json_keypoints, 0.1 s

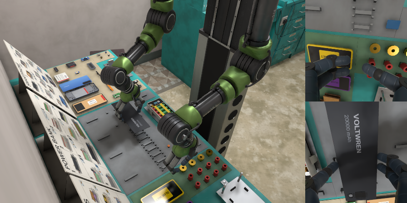R 313 -98 869, 4 1 -100, 100 -1 4, 76, tips 0 -44 145, 12 49 146, -12 49 147. L 313 246 882, 12 1 -99, -99 0 -12, 20, tips 0 19 130, 12 -18 131, -12 -18 131. Base. Camera 695 623 1670, -42 -61 -67, -83 56 2
{"right": {"points": [308.2, -98.7, 989.0, 265.6, -97.8, 867.1, 361.1, -98.3, 871.2], "thumb": [0.0, -44.0, 145.1], "index": [11.5, 48.6, 146.2], "middle": [-11.5, 48.8, 146.5]}, "left": {"points": [298.6, 245.7, 1001.6, 293.7, 246.3, 880.0, 333.2, 246.3, 884.9], "thumb": [0.0, 18.9, 129.6], "index": [11.5, -18.0, 131.0], "middle": [-11.5, -18.1, 130.9]}, "base": [0.0, 0.0, 0.000]}

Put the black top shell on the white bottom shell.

{"right": {"points": [256.3, -74.9, 989.7, 216.6, -75.3, 869.4, 297.5, -74.9, 870.0], "thumb": [0.0, -41.1, 145.1], "index": [11.5, 46.3, 146.3], "middle": [-11.5, 47.4, 146.6]}, "left": {"points": [298.1, 245.6, 1001.6, 293.3, 246.2, 880.1, 332.9, 246.2, 885.1], "thumb": [0.0, 19.4, 130.2], "index": [11.5, -18.7, 130.9], "middle": [-11.5, -18.7, 130.9]}, "base": [0.3, 0.0, 0.000]}
